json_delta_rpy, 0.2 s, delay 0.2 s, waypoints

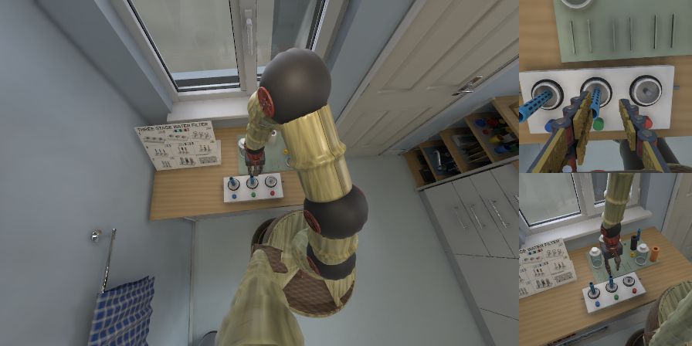R 368 297 189, 0 1 -100, 29 -96 -1, 37. Camera 29 208 1062, 35 7 -93, 20 -98 0

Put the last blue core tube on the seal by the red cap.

{"arm": {"position": {"x": 92.6, "y": -49.8, "z": 1.0}, "rotation": {"roll": -0.7, "pitch": 0.3, "yaw": -0.4}}}
